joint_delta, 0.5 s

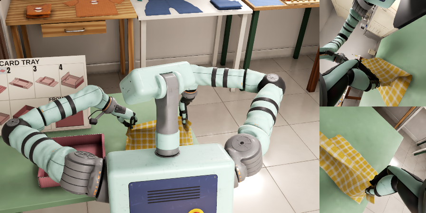R joints 111 65 -83 106 131 -99 99, 498 -142 92, -56 6 -83, 83 -6 -56, 0, tips 13 33 106, 19 40 105, 2 38 105. L joints 82 66 -56 111 131 -59 -44, 501 65 86, 24 -27 -93, 31 93 -19, 0, tips 12 -33 105, 16 -41 105, 2 -39 106. Torso joints 126. Base. Camera -636 157 972, 81 -14 -57, -16 -99 3

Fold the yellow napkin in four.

R463444491370539481427500t501516494i498491497m502495497 L496468469440455555588500t503485495i500508496m502505497
